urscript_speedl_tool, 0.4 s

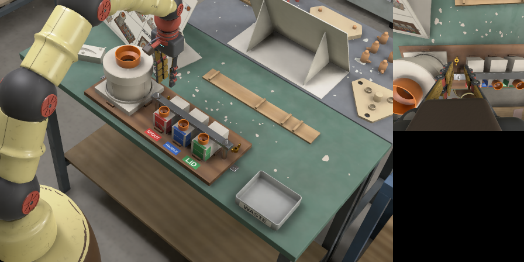R -21 1197 1277, 1 100 1, 77 0 -63, 29. Camera 1316, 5 75 66, 100 -6 0

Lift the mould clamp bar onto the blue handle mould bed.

speedl(in_tool([-0.042, 0.117, -0.008, 0.00, -0.01, 1.67]), a=5)
rq_move(195)
